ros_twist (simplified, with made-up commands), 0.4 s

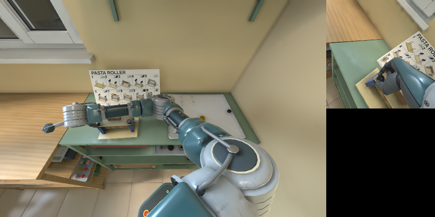R 579 39 120, 1 -2 -100, 99 -17 1, 4, tips 14 35 123, 18 63 124, 6 45 62, -10 43 56, -22 42 51. Base. Head -39 50. Camera 116 -47 618, 50 -40 -77, -63 -78 0

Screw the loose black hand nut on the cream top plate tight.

twist: {linear: {x: 0.000, y: 0.009, z: -0.003}, angular: {x: 0.02, y: 0.00, z: 0.03}}
gripper: {position: 0.000}
thumb: {thumb_x: -0.002, thumb_y: -0.019, thumb_z: 0.015}
index: {index_x: -0.004, index_y: 0.017, index_z: 0.016}
middle: {middle_x: 0.000, middle_y: 0.000, middle_z: 0.000}
ring: {ring_x: 0.000, ring_y: 0.000, ring_z: 0.000}
little: {little_x: 0.000, little_y: 0.000, little_z: 0.000}
cmd_vel: {linear: {x: 0.000, y: 0.000}, angular: {z: -0.003}}
head: {pan: 0.00, tilt: 0.00}
